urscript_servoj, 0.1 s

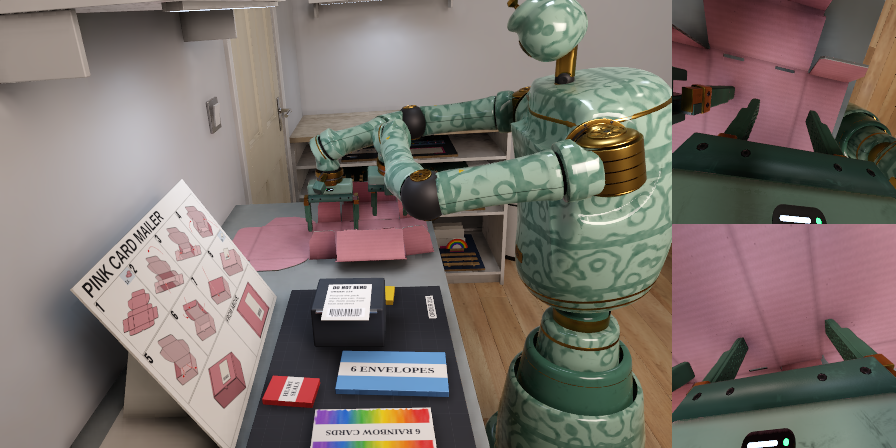R joints 92 22 -86 69 117 -108 -8, 594 -141 15, 1 -1 -100, 100 0 1, 109. L joints 88 -1 -79 86 107 -100 26, 446 -135 54, 4 -29 -96, -100 -2 -4, 66. Torso joints 289. Base. Camera 463 1157 546, 9 -92 -37, -100 -7 -7
servoj([1.6090, 0.3833, -1.5023, 1.2123, 2.0460, -1.8817, -0.1469]) # right
rq_move(3) # right
servoj([1.5289, -0.0190, -1.3848, 1.5053, 1.8653, -1.7384, 0.4590]) # left
rq_move(103) # left
set_torso([0.289])
set_base([0.000, 0.000, 0.0000])

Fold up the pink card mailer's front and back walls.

servoj([1.5943, 0.3936, -1.5049, 1.2385, 2.0032, -1.8501, -0.1413]) # right
rq_move(2) # right
servoj([1.4631, -0.0091, -1.3793, 1.4798, 1.8253, -1.6920, 0.3896]) # left
